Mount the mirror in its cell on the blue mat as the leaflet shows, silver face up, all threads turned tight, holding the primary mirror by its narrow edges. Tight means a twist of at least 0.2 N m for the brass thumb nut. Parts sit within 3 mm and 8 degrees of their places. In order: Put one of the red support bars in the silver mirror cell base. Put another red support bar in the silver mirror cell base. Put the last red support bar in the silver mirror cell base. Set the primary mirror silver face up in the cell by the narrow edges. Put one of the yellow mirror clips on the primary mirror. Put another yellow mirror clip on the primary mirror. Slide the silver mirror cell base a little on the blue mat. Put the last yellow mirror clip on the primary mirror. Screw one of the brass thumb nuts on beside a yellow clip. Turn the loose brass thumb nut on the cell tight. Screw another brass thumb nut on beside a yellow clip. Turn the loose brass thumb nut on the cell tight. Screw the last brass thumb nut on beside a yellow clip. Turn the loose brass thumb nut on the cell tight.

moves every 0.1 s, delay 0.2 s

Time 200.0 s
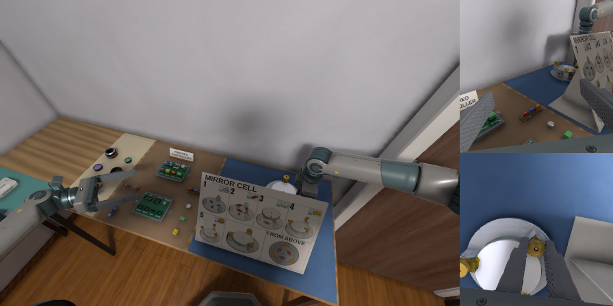C548 R573686349500600500478500402026e636589299 L415649346591516539542478412128e355614238

R501499499500433500500
R501499499500432500500
R501499499500431500500e498487508
R500499499500431501500
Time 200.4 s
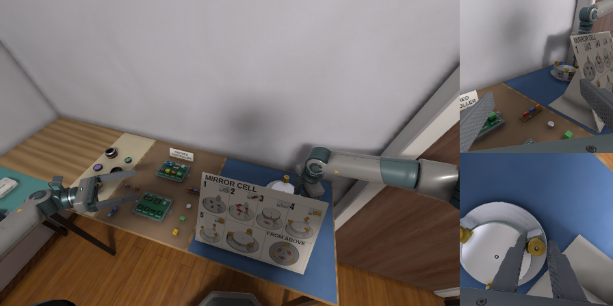C548 R573686349500600500541500409033e636585301 L415649346591516539542478412128e355614238

R500499499500431501500
R501499499500431500500
R501499500501431500500e497487508
R501499499500431500500
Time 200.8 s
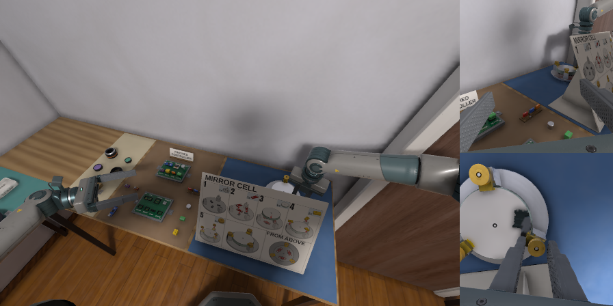C548 R573686349500600499593500464033e635581303 L415650346591516539542478412128e355614238

R500499499500431501500
R500499499500431500500
R501499499500431501500e496488508
R501499499500431500500
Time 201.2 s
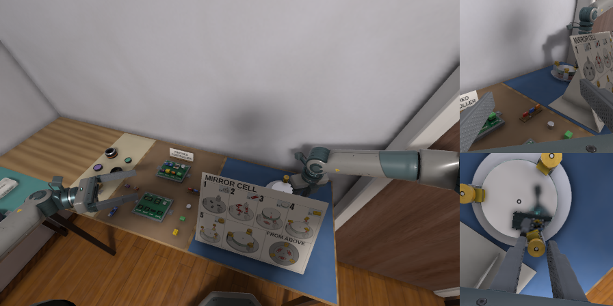C548 R573686349500600500592500540033e634578306 L415650346591516539542478412128e355614238

R501499499500432500500
R500499499500432500500
R500499499500438500468e495491507
R500499499500474500500
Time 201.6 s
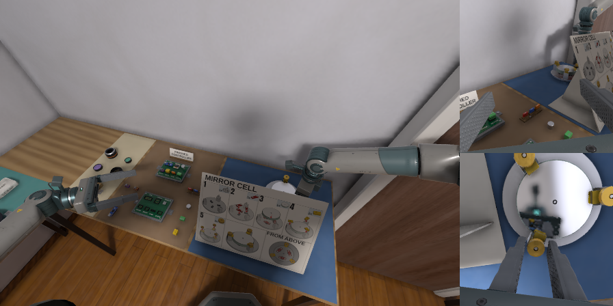C548 R573686349500600500537500593033e633574308 L415649346591516539542478412128e355614238

R501499499500516500500
R501499499500549500500e502508496
R501499499500564500500
R501499499500568500500e502510495
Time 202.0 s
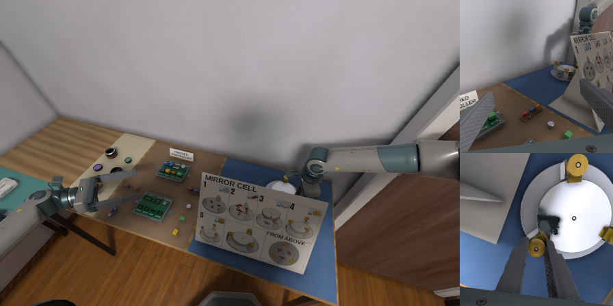C548 R573686349500600500515500599024e633574308 L415650346591516539542478412128e355614238

R501499499500569500500
R501499499500569500500
R501499499500569500500e501512495
R500499499500569500500
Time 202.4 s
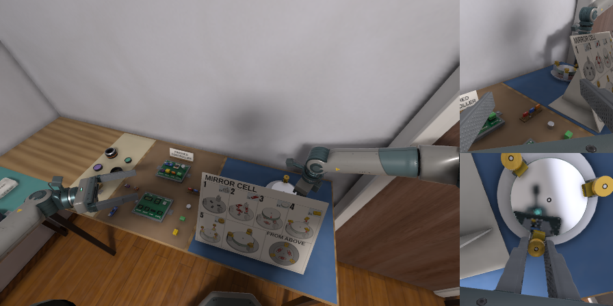C548 R573686349500600500579500562024e634577306 L415650346591516539542478412128e355614238

R500499499500569500500
R500499499500569500500e501511495
R500499499500569500500
R500499499500569500500
